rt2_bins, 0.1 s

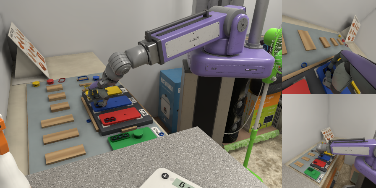R 273 -510 48, 0 0 -100, -50 -86 0, 0, tips 18 35 105, 19 59 104, 7 32 72, -8 29 66, -17 31 59. Base. Camera 1094 -257 526, -89 -8 -45, -9 100 0

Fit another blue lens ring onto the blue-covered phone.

0 128 128 127 128 128 128 255 128 128 128 128 128 128 128 128 128 128 128 128 128 128 128 128 128 128
